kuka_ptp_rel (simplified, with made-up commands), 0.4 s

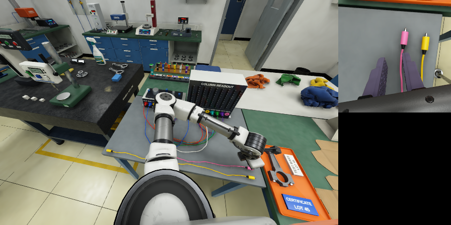R joints -3 86 99 129 -64 -67 -44, 420 -416 92, 3 -42 -91, -100 -5 -1, 24. Torso joints 680. Base. Camera 248 -6 670, 67 -5 -74, -8 -100 0

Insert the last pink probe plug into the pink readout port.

PTP_REL {A1 4.13, A2 -3.21, A3 3.53, A4 -6.25, A5 0.90, A6 4.70, A7 8.85}
